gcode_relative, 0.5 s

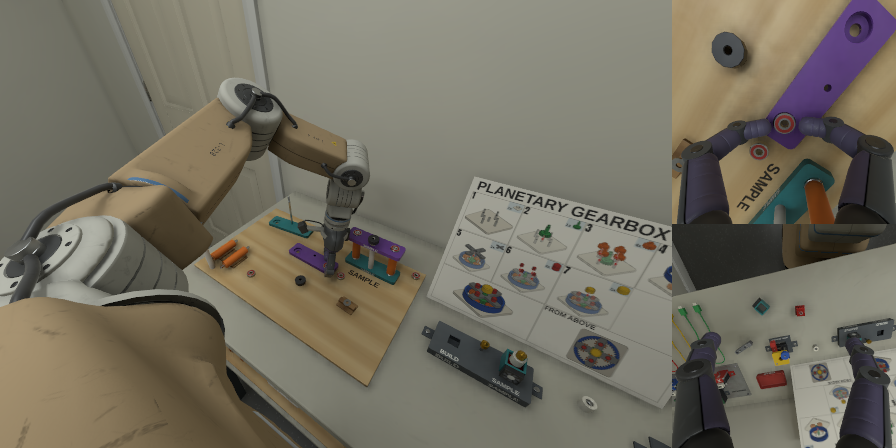R 337 -231 308, 0 0 -100, 0 100 0, 126, tips 0 -74 146, 0 74 147. L 381 439 19, -14 11 -98, 63 78 0, 25, tips 0 22 130, 0 -20 131. Base. Head 48 39. Camera 82 65 547, 52 58 -63, 75 -67 0

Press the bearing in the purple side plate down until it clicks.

T2 G91 G1 X0.3 Y0.4 Z7.3 A0.0 B0.0 C0.0 S27.6
